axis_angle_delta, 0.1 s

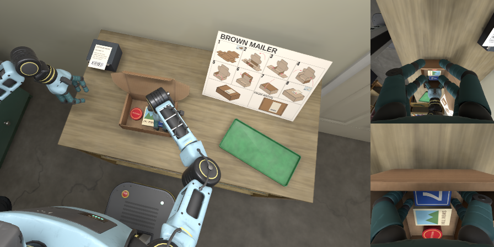R 517 -88 839, 0 -1 -100, -100 -6 0, 80, tips 19 -49 131, 19 48 131, -19 48 131, -19 -48 131. L 488 211 1016, 1 -31 -95, 100 4 0, 25, tips 19 20 131, 19 -21 131, -19 -21 131, -19 21 131. Base. Camera 238 -248 1840, 27 6 -96, 22 -97 0

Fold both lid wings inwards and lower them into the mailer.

right position: 0.0 0.0 2.3; gripper: 7.8; thumb: 0.0 0.3 0.0; index: 0.0 -0.3 0.0; middle: 0.0 -0.3 0.0; ring: 0.0 0.2 0.0
left position: 0.0 0.0 0.0; gripper: 2.5; thumb: 0.0 0.0 0.0; index: 0.0 -0.1 0.0; middle: 0.0 -0.1 0.0; ring: 0.0 0.0 0.0
base: 0.0 0.0 0.0
